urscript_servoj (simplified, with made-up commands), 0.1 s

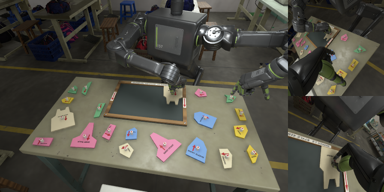R joints 86 -10 -93 81 -54 89 87, 252 129 31, -6 0 -100, -100 -4 6, 1, tips 15 35 125, 16 57 126, 7 45 65, -10 42 58, -22 41 52. L joints 51 103 -37 107 127 -101 -71, 256 447 161, -12 22 -97, -2 98 22, 72, tips 15 12 123, 15 -106 124, 6 -44 74, -10 -40 66, -22 -39 60. Torso joints 304. Base. Camera 867 366 608, -60 -42 -69, -55 84 -3
right: servoj([1.4958, -0.1672, -1.6241, 1.4095, -0.9357, 1.5505, 1.5103])
right: rq_move(253)
right: set_thumb([0.015, 0.035, 0.125])
right: set_index([0.016, 0.057, 0.126])
right: set_middle([0.007, 0.045, 0.065])
right: set_ring([-0.010, 0.042, 0.058])
right: set_little([-0.022, 0.041, 0.052])
left: servoj([0.8957, 1.7904, -0.6500, 1.8684, 2.2218, -1.7640, -1.2475])
left: rq_move(64)
left: set_thumb([0.015, 0.012, 0.123])
left: set_index([0.015, -0.106, 0.124])
left: set_middle([0.006, -0.044, 0.074])
left: set_ring([-0.010, -0.040, 0.066])
left: set_little([-0.022, -0.039, 0.060])
set_torso([0.304])
set_base([0.000, 0.000, 0.0000])

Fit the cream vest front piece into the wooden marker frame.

right: servoj([1.4965, -0.1673, -1.6236, 1.4096, -0.9349, 1.5511, 1.5108])
right: rq_move(255)
right: set_thumb([0.016, 0.044, 0.122])
right: set_index([0.017, 0.049, 0.123])
right: set_ring([-0.011, 0.042, 0.057])
right: set_little([-0.021, 0.041, 0.052])
left: servoj([0.9590, 1.7652, -0.7724, 1.8412, 2.2635, -1.8115, -1.4841])
left: set_index([0.016, -0.106, 0.124])
left: set_little([-0.021, -0.039, 0.060])
set_base([0.000, 0.000, -0.0001])
